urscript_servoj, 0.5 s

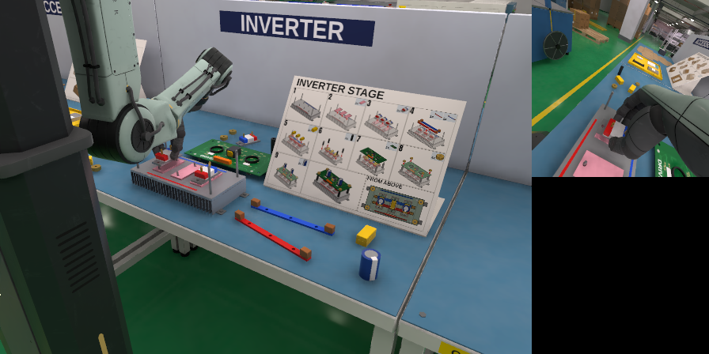R joints -12 -8 111 40 -103 -66, 326 186 90, -21 -1 -98, -1 100 0, 29, tips 20 31 149, 30 79 150, 8 79 150, -13 52 67. Torso joints 763. Base. Camera -330 -562 517, 74 49 -46, 55 -83 0
servoj([-0.2028, -0.1423, 1.9429, 0.6894, -1.7973, -1.1478])
rq_move(191)
set_thumb([0.020, 0.031, 0.149])
set_index([0.030, 0.079, 0.150])
set_middle([0.008, 0.079, 0.150])
set_ring([-0.013, 0.052, 0.067])
set_torso([0.763])
set_base([0.000, 0.000, 0.0000])

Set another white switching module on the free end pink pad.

servoj([-0.2051, -0.1306, 1.9260, 0.6907, -1.8002, -1.1417])
rq_move(223)
set_thumb([0.021, 0.046, 0.146])
set_index([0.030, 0.070, 0.148])
set_middle([0.007, 0.071, 0.148])
set_base([0.000, 0.000, -0.0002])
